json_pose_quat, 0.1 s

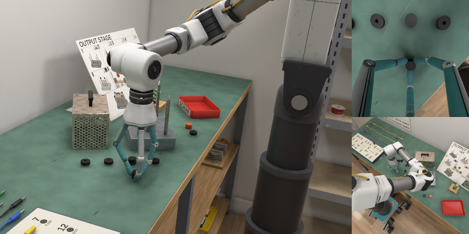R 372 4 20, 0 0 -100, -100 -2 0, 17, tips 0 -13 198, 12 8 199, -15 8 199. Base. Camera 9 906 560, 27 -89 -36, -94 -32 9
{"arm": {"position": [0.372, 0.004, 0.020], "rotation": [0.001, -0.714, 0.700, 0.002], "gripper": 0.017, "thumb": [0.000, -0.013, 0.198], "index": [0.012, 0.008, 0.199], "middle": [-0.015, 0.008, 0.199]}, "base": [0.000, 0.000, 0.000]}

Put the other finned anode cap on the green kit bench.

{"arm": {"position": [0.372, 0.004, 0.013], "rotation": [-0.001, -0.714, 0.700, 0.000], "gripper": 0.002, "thumb": [0.000, -0.002, 0.194], "index": [-0.004, 0.001, 0.193], "middle": [0.003, -0.002, 0.192]}}
